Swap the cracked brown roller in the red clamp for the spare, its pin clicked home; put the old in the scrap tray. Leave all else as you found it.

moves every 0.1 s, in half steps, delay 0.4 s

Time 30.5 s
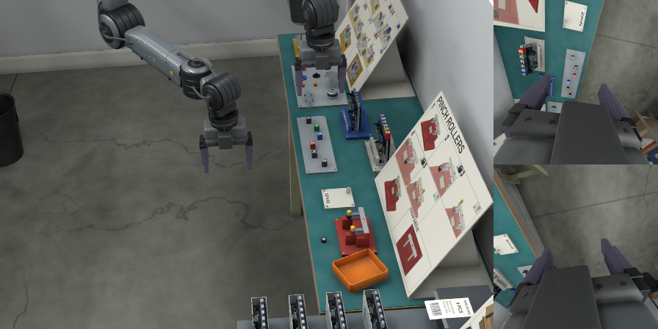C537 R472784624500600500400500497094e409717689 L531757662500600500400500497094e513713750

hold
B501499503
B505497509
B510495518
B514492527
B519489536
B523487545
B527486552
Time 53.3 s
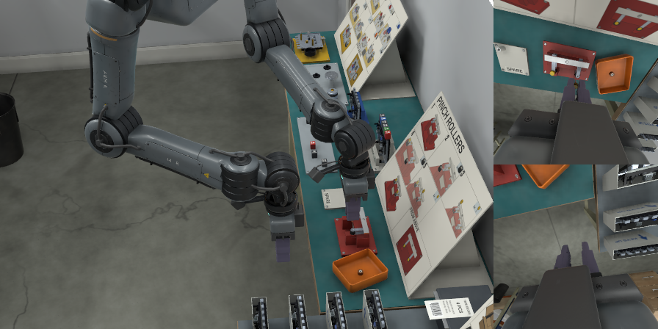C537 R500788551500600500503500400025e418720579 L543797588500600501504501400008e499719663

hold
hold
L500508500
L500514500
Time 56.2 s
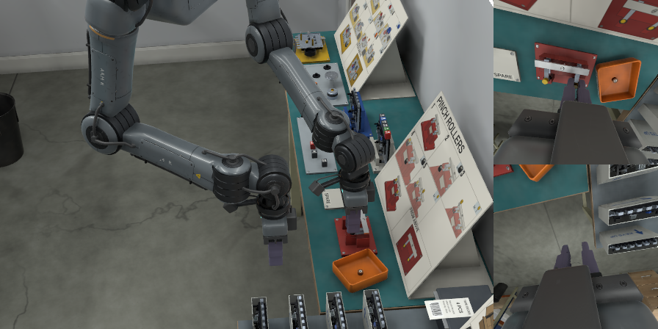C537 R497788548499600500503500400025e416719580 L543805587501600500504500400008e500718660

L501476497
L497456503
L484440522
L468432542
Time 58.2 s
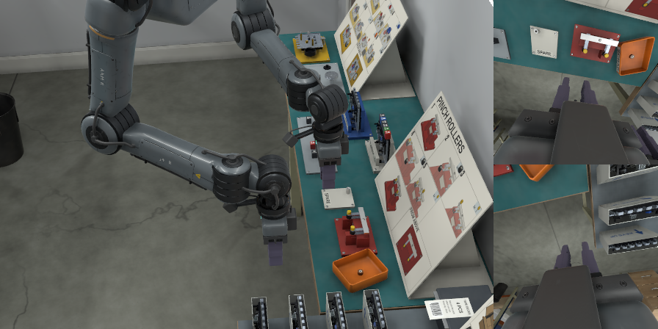C537 R497788548499600500503500400025e416719580 L530783604501600500504500400025e491721685

hold
hold
hold
hold
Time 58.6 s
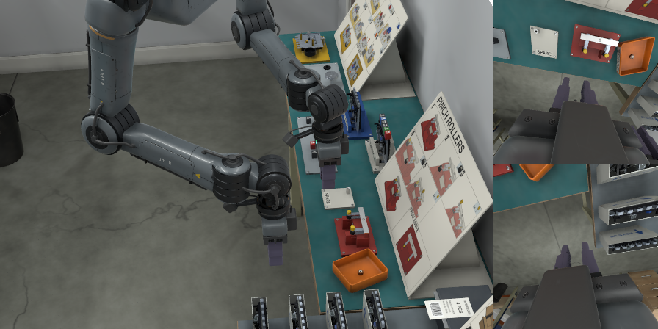C537 R497788548499600500503500400025e416719580 L530783604501600500504500400025e491721685

done
